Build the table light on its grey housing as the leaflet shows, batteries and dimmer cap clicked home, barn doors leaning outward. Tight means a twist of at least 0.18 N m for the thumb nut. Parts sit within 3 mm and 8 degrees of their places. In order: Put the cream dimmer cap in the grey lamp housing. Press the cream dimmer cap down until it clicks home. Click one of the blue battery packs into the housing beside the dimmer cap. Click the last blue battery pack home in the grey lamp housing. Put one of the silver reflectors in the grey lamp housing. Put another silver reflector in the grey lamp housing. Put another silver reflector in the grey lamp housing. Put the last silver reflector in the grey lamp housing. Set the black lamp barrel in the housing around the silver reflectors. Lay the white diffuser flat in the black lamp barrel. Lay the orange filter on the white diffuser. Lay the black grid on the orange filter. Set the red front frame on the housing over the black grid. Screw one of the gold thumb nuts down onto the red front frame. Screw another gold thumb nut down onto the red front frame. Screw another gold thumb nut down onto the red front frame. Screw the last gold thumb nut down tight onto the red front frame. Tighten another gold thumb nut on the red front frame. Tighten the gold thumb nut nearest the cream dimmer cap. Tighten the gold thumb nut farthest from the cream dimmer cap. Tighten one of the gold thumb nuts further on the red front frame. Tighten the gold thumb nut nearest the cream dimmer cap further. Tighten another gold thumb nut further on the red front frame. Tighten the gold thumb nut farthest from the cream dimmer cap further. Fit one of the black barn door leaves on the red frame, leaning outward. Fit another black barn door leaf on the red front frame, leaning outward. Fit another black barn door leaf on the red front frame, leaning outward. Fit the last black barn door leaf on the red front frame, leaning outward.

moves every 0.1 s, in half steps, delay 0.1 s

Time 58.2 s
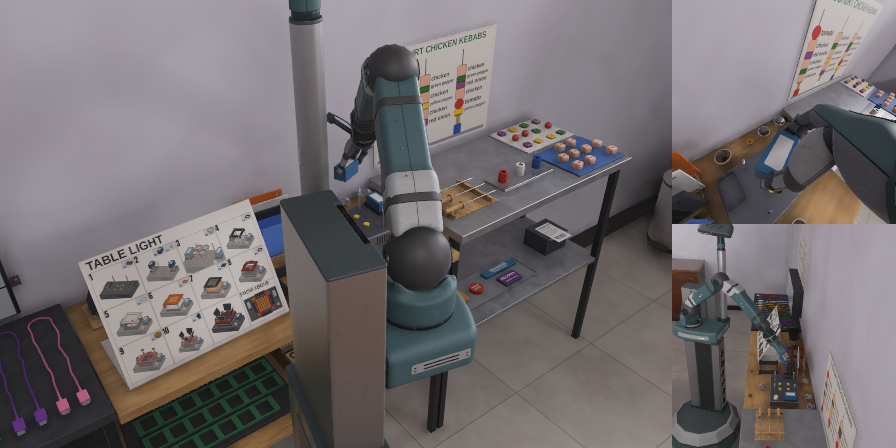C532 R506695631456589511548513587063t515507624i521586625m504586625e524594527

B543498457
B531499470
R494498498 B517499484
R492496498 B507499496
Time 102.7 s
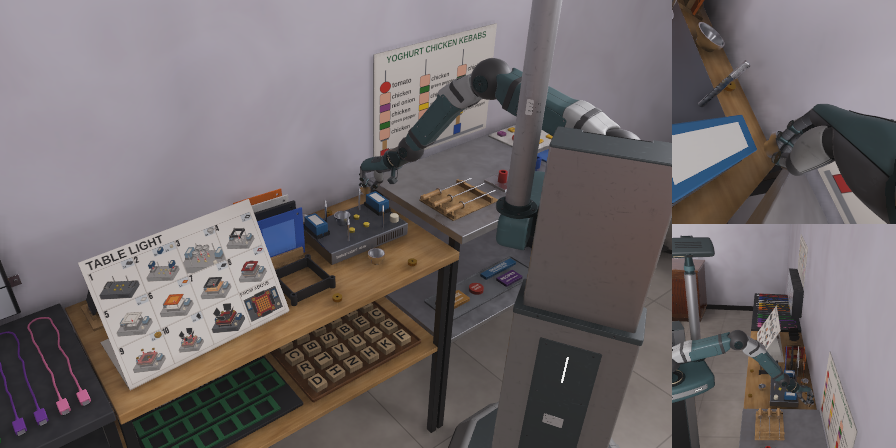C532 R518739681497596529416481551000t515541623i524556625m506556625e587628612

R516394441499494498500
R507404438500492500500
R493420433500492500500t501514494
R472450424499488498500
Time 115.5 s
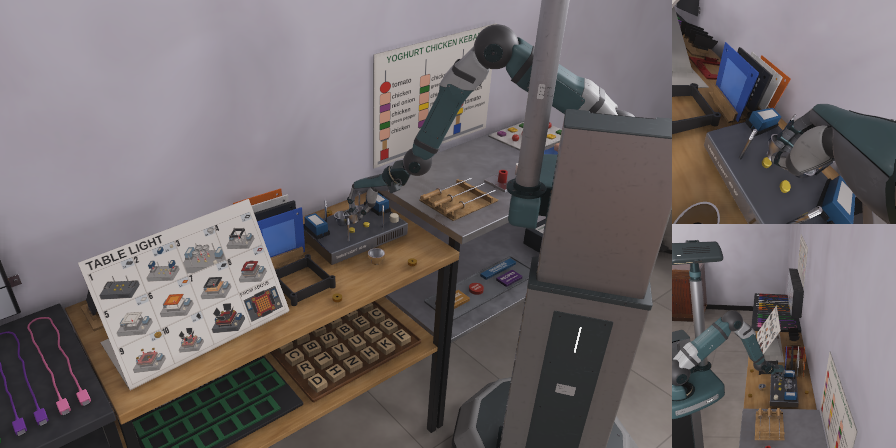C532 R506731624473596490418482554001t515540623i523556625m507556625e585609604

hold
R502510499502498503500
R503522498505498504500
R505536497506498506500
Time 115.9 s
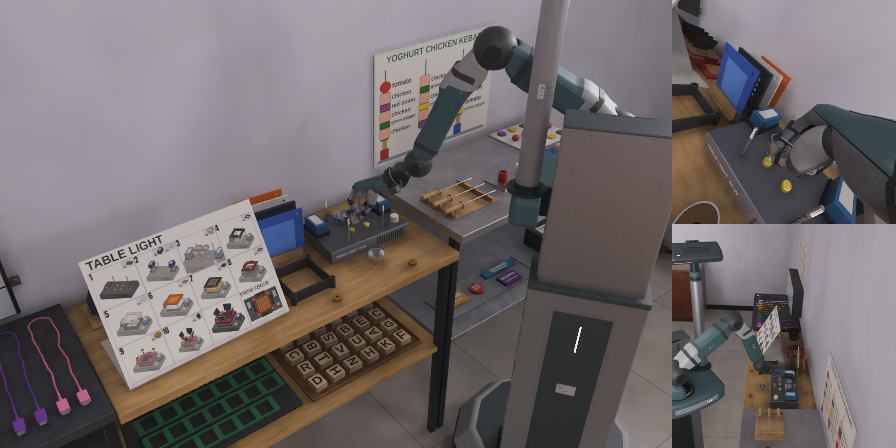C532 R506732624472595491418481553001t515540623i523556625m507556625e584609604

R503540498505498509500
R503534498
R503524501
R503514501t501515494i499493498m498490494
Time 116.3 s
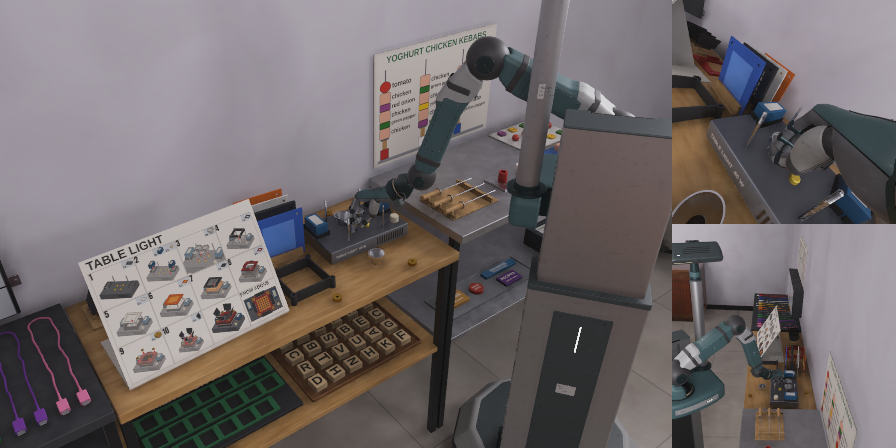C532 R506739624468594493418476552000t515540623i523556625m507556625e581615605

R503506501502500499500
hold
R503506501m500490496
hold
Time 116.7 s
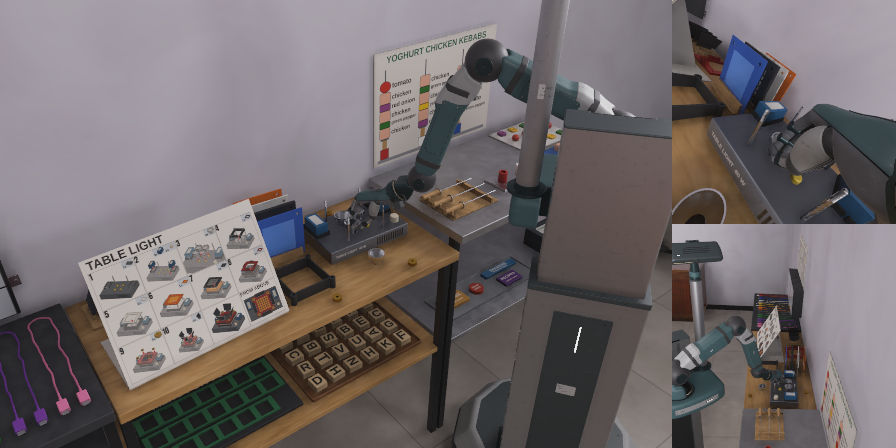C532 R506740624467594494418475551001t515540623i523555625m506557625e580617605

hold
Rt500515494i499494498m499489495
hold
R500500500500500500500 B500500500
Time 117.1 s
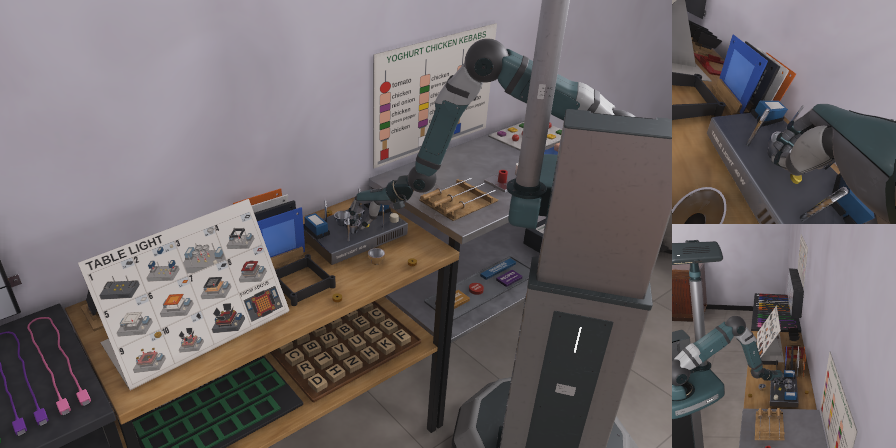C532 R506740624467594494418475551001t515540623i523555625m507557625e581617605

hold
hold
hold
R500500500500500500500
hold
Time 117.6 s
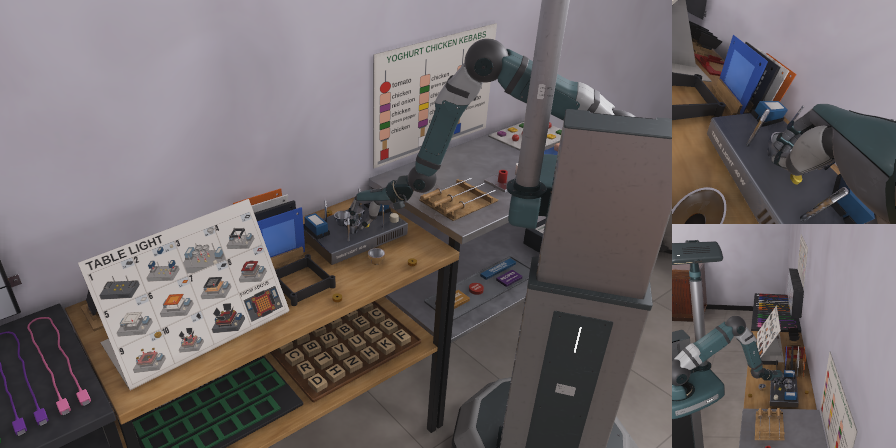C532 R506740624467594494418474551000t515540623i523555625m508556625e580617605

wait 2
Rt501514495
Rt500507498i500497499m499495498
Rt500499500i500501500m500501500
Rt500498500i500503500m500503500
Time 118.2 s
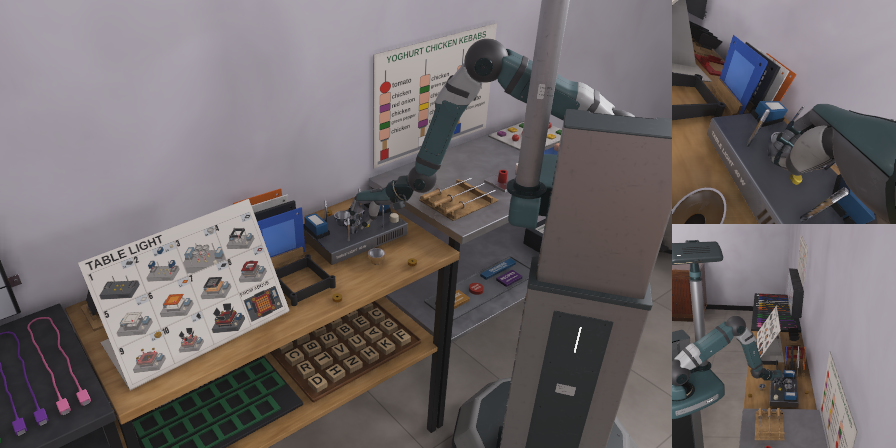C532 R506740624467594494418474551001t515540624i523555625m507556625e580617605

Rt500497500i500504500m500504500
Rt500497500
hold
Rt500498500i500501500
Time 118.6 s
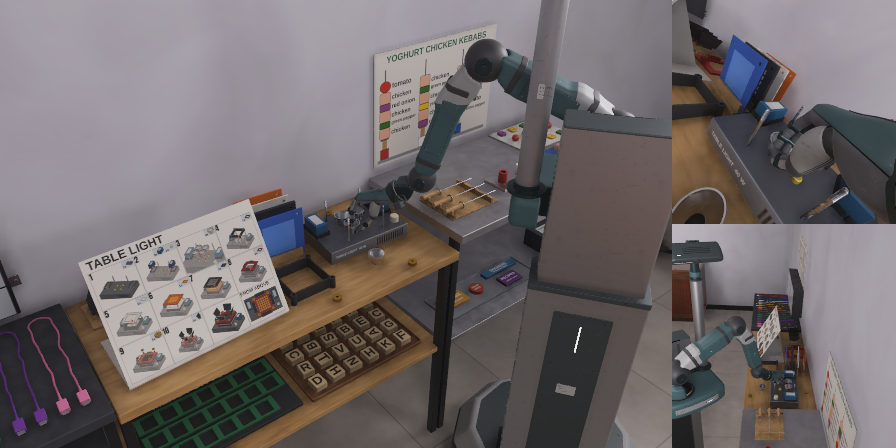C532 R506740624467594494418474551008t515536624i523559625m507560625e580617605

Rt500498500i500501500m499501500
R500492500t500498500
R503484501499500498500
R503472501
R503462501
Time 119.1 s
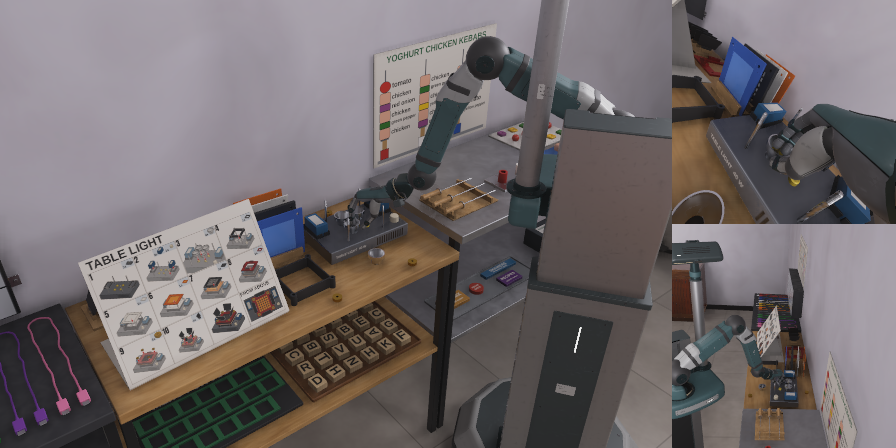C532 R506738624468594494418475551012t515534624i523560625m506561625e581615605

R500464500
R500480500
R500494500t500499500
R500498500
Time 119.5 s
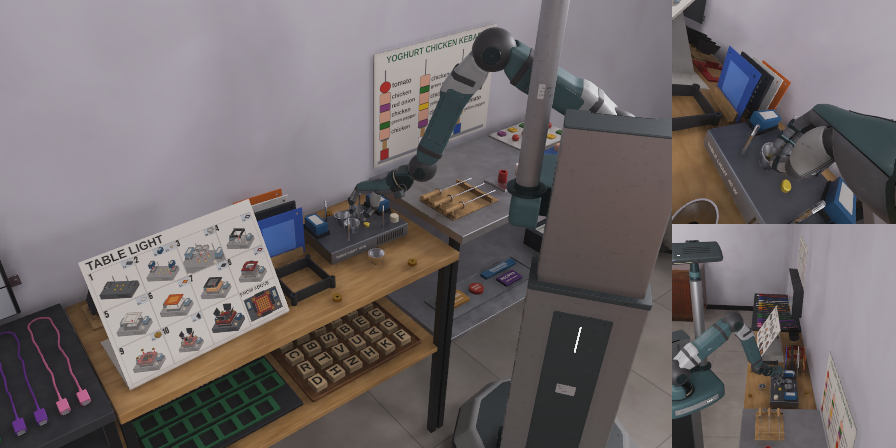C532 R506732624468594494418475551012t515534624i523560625m506561625e584610604

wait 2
R501498502i500501500
R508488509500502500500
R516474521500504500500
R531452538502508499500
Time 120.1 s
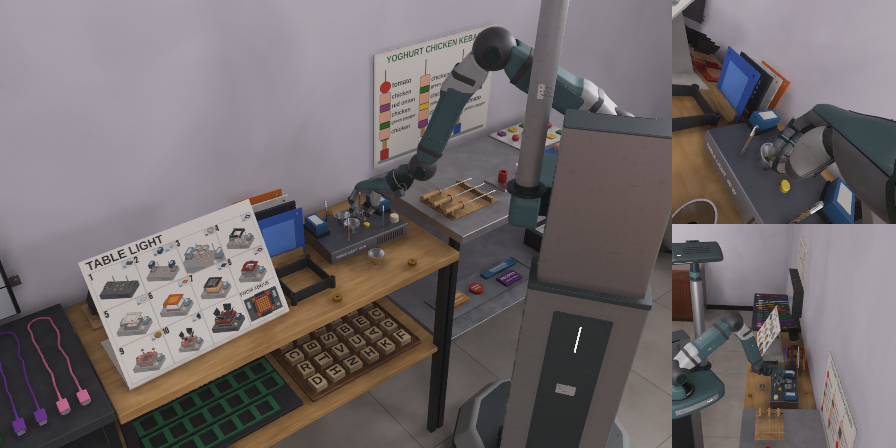C532 R507731625468594494418475551013t515533624i523561625m506561625e585609604

R545436555502510496500
R560436569502514496500
R570448578502516496500
R580470583504516495500
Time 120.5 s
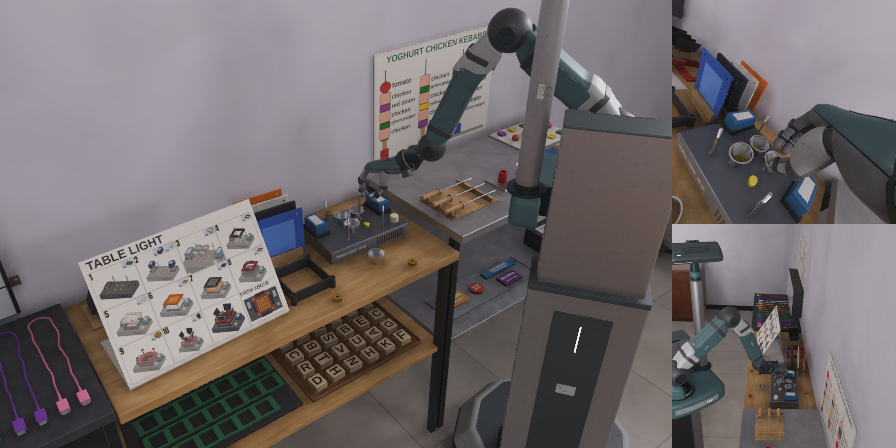C532 R516719635469595497421476557013t515533624i523561625m506561625e594599607

R588486586506518494500
R596496583503520494500
R600500579503520494500
R600500574503520494500
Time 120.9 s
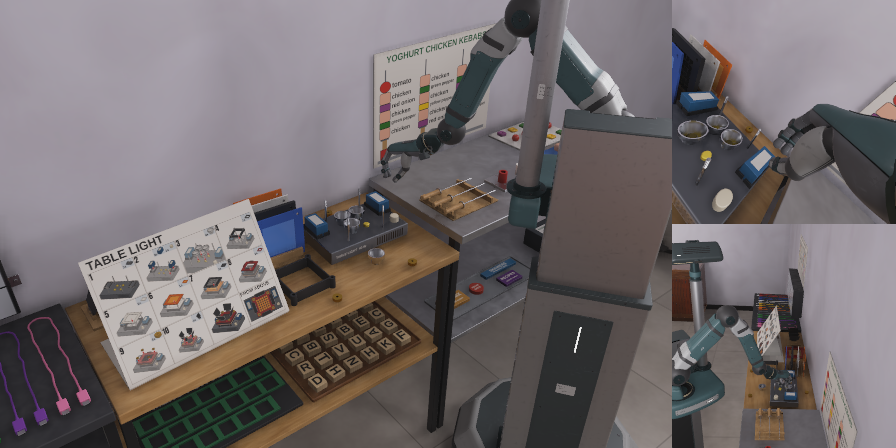C532 R533715652472596504429477566013t515533624i523561625m506561625e604593613

R594500564503518494500
R572500546504514495500
R549502530502508496500
R525502516501504497500
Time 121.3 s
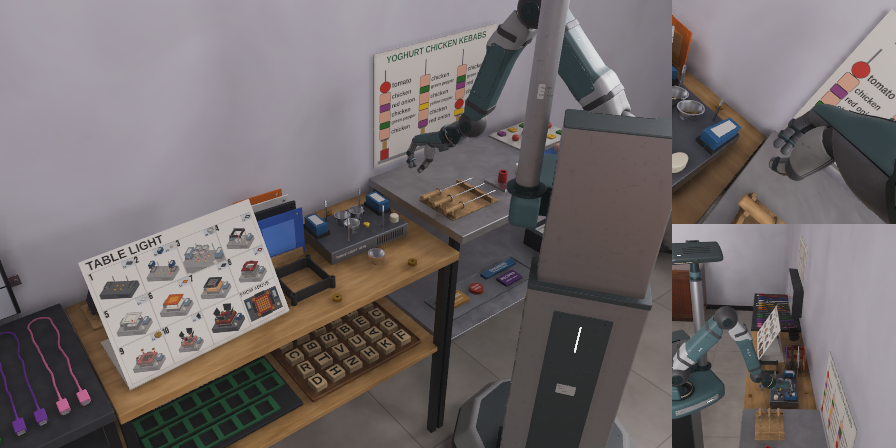C532 R552715665476597509437477574013t515533624i523561625m506561625e611590618

R509500508
hold
hold
hold
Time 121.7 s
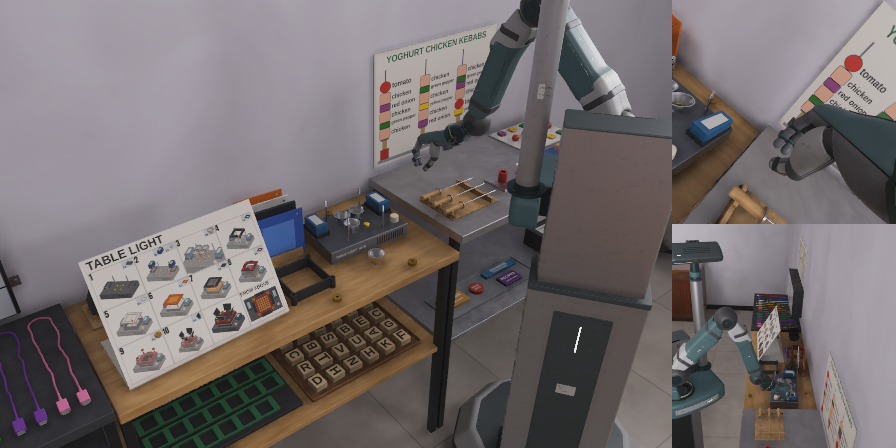C532 R555715667477597510438478575013t515533624i523561625m506561625e613590619

hold
B498500498
B492500492
B484500483
B476501474
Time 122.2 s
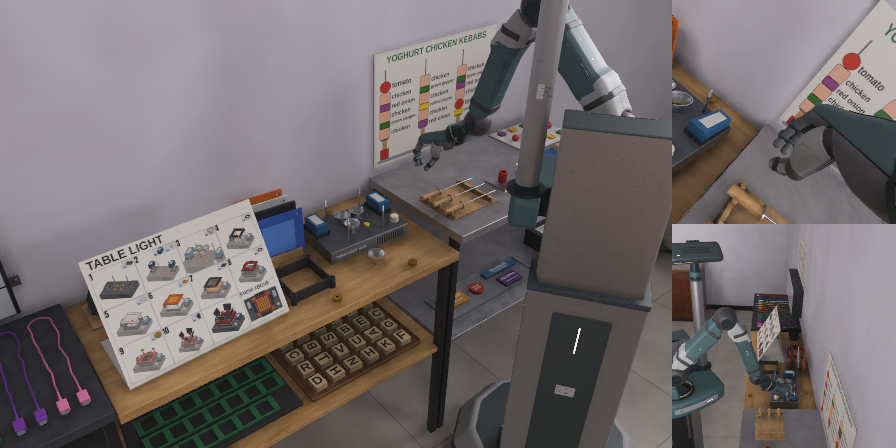C532 R557715667478597510440478577013t515533624i523561625m506561625e613590617

B467501467
R502500499 B459501460
B452502452
R502498499 B447502442
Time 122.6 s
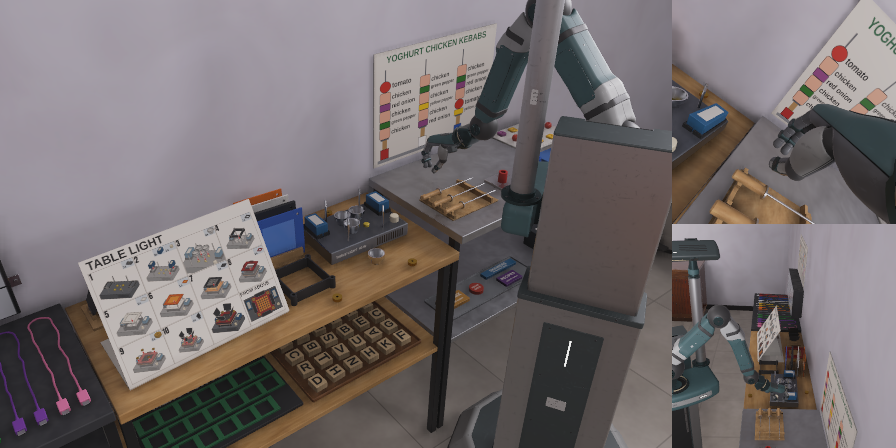C532 R562715663479597512448478582013t515533624i523561625m506561625e613590609

B441503436
R501500502500500500500 B437504430
B433505425
B430505423
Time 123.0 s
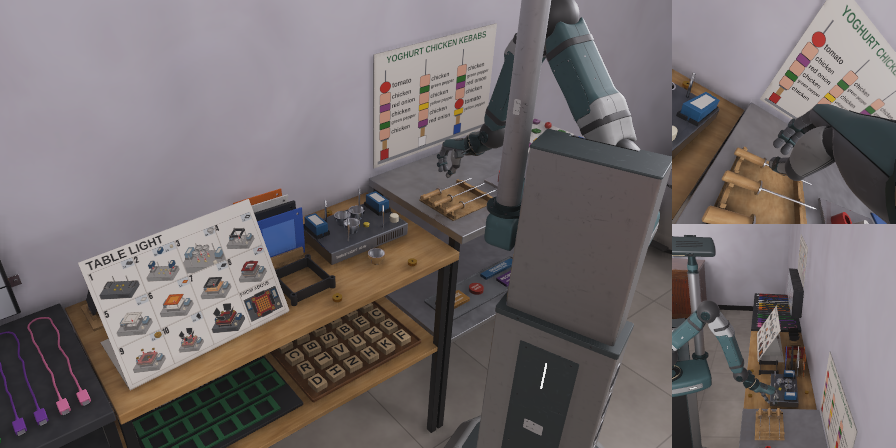C532 R574715654482597517468478592013t515533624i523561625m506561625e611590588

B428505423
B427505421
B427506420
B429505421
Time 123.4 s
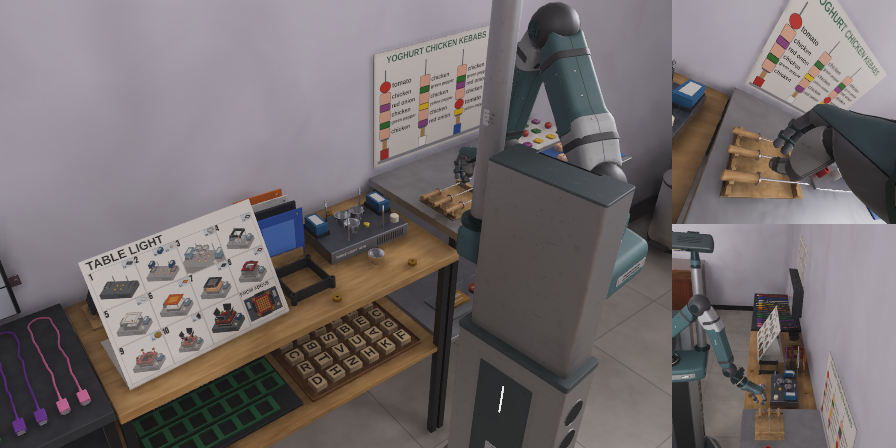C532 R582715642486597520487478597013t515533624i523561625m506561625e606590573

B431505425
B434505428
B438505432
B444504439
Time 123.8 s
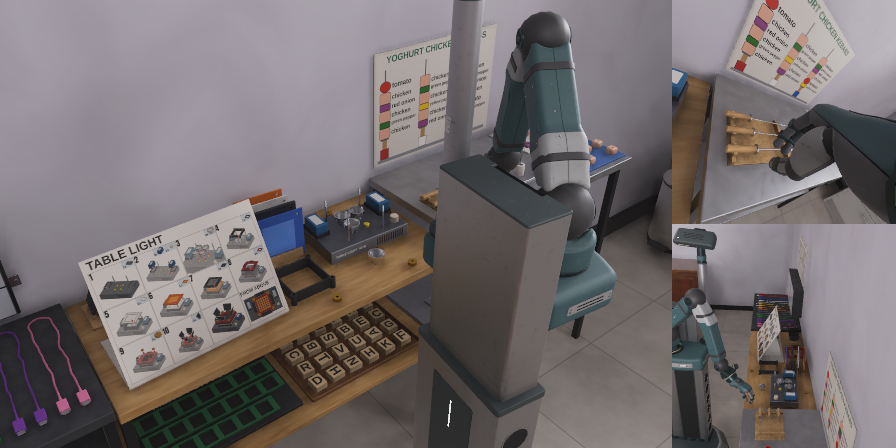C532 R588715627492597523512478597013t515533624i523561625m506561625e593590553

B450503447
R500500500 B457503455
B463502462
R500500500 B471502471
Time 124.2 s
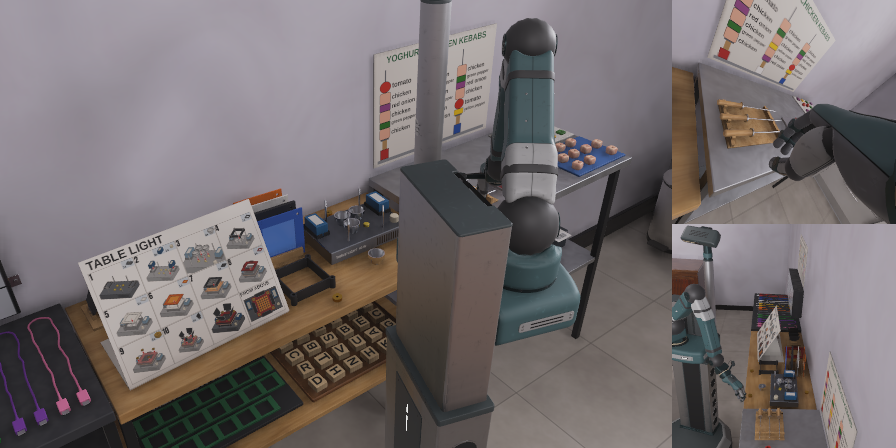C532 R591715618495597524526478594013t515533624i523561625m506561625e584590543

B479501481
B488501490
R500500502 B494501499
B491501507
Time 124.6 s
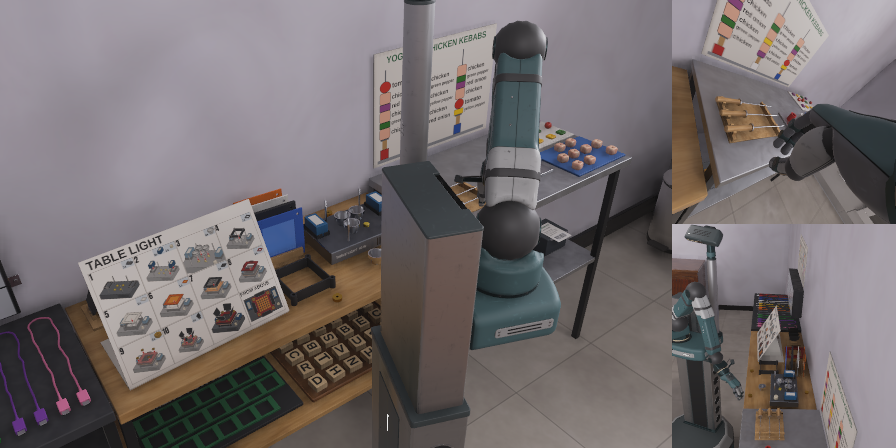C532 R589715615496597524529478593013t515533624i523561625m506561625e581590541

B479500519
B465500534
R492498497 B453498549
B444497559
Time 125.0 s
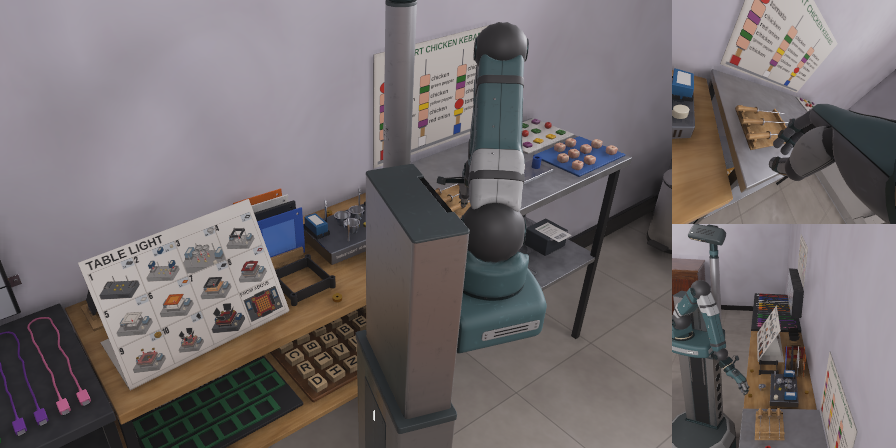C532 R573715614494597524525478594013t515533624i523561625m506561625e571590540

R498500500 B438496564
B436496564
R498498498 B437496563
B442496559
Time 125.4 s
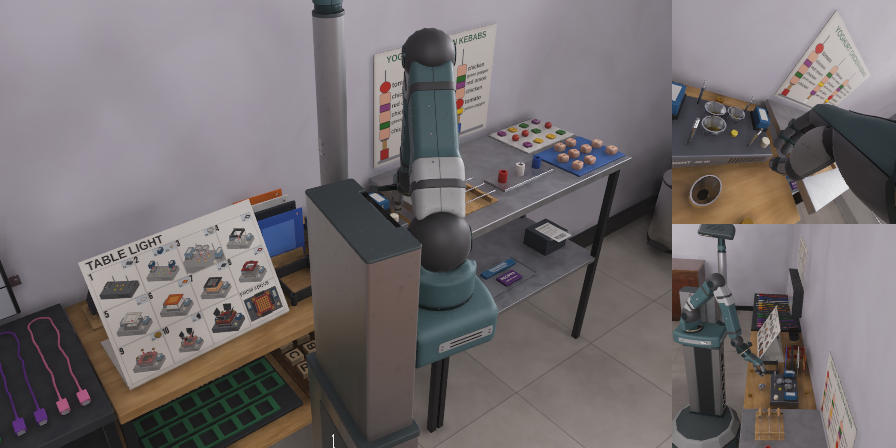C532 R519715606490597522506478597013t515533624i523561625m506561625e529590532

B450496551
B460497539
B473498525
R504500502 B487498511
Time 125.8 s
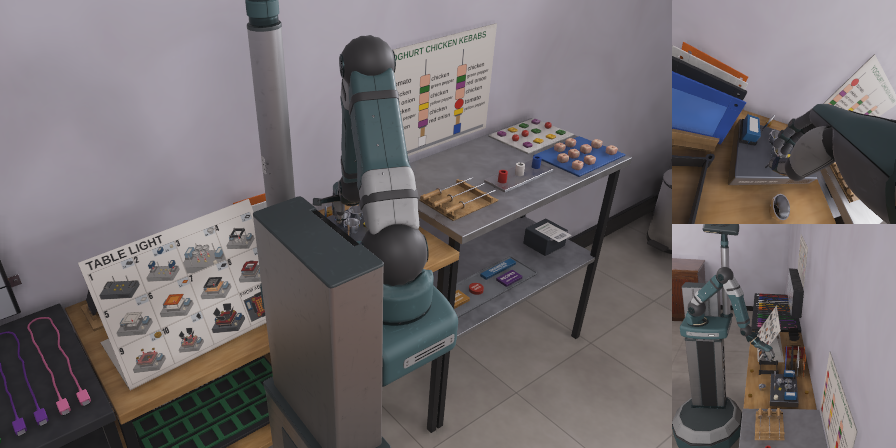C532 R488715596488597521494478597013t515533624i523561625m506561625e506590523

R505502502
hold
R500500500
hold
